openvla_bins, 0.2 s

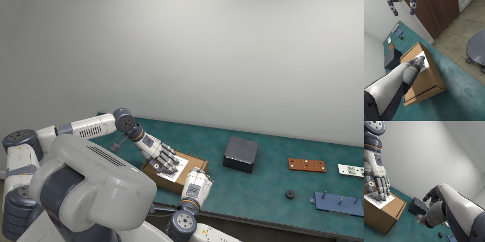R 50 196 1003, 22 12 97, 23 -97 6, 24, tips 15 19 125, 15 74 126, 6 43 74, -10 40 66, -21 39 60. L -121 162 1197, -7 63 77, -93 -31 17, 29, tips 55 -103 75, 28 -144 97, 15 -151 104, -18 -145 98, -40 -123 85. Camera 1028, -3 -71 -70

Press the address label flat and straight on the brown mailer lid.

128 128 128 128 128 128 65 128 128 128 128 128 128 128 128 128 128 128 128 128 128 128 137 116 142 128 128 128 70 128 128 128 128 130 129 128 126 125 128 128 128 128 128 128
